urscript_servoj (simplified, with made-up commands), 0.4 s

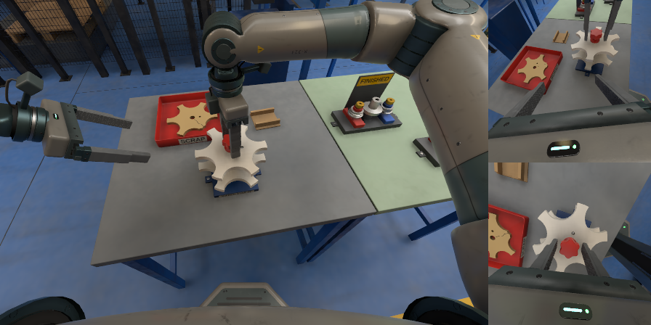R joints 97 13 -91 107 -83 88 163, 506 37 1020, 0 0 -100, -94 -35 0, 62. L joints 63 86 -63 136 -85 45 -7, 486 275 1058, 42 -60 -68, -82 -57 0, 128. Torso joints 722. Base. Head 0 53. Camera 129 3 1439, 60 0 -80, 0 -100 0
right: servoj([1.6922, 0.2255, -1.5953, 1.8653, -1.4570, 1.5371, 2.8509])
right: rq_move(132)
left: servoj([1.1079, 1.4964, -1.0923, 2.3759, -1.4908, 0.7824, -0.1276])
left: rq_move(1)
set_torso([0.722])
set_base([0.000, 0.000, 0.0000])
set_head([-0.0001, 0.9243])

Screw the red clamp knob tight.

right: servoj([1.6670, 0.2229, -1.5602, 1.8618, -1.4715, 1.5776, 2.0062])
set_base([0.000, 0.000, 0.0002])
set_head([0.0006, 0.9227])
